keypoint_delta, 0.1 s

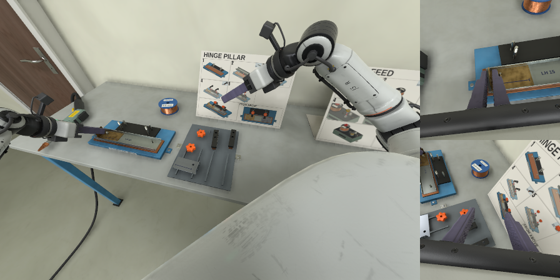R 80 263 456, -51 71 49, 69 0 72, 68. L -475 420 432, 16 74 66, 97 0 -24, 10. Base. Head -31 48. Camera 1327, 0 74 67, 100 0 0

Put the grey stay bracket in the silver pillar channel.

R500500500 L499495498508499498494499502 B500500500
